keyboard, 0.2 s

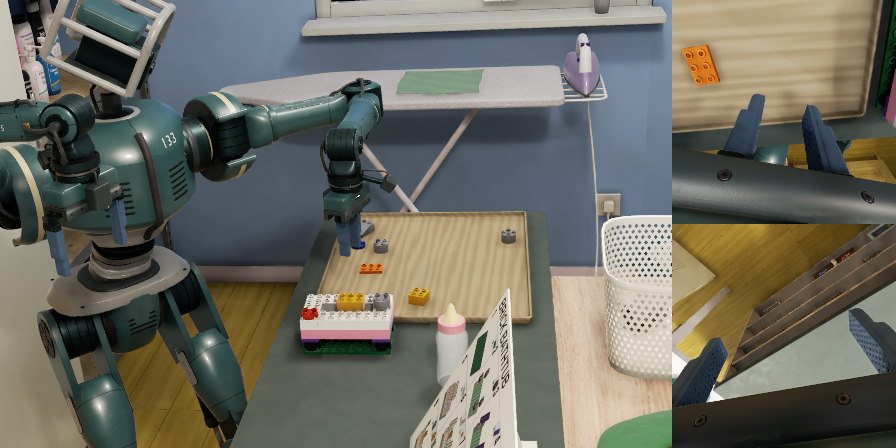R -413 619 1383, 0 100 -1, 52 0 85, 110. L -32 833 1807, -1 100 -1, -46 -1 -89, 35. Base. Camera 945, -3 40 92, 100 7 0

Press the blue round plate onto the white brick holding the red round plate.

L> d3 f8 w52 e6
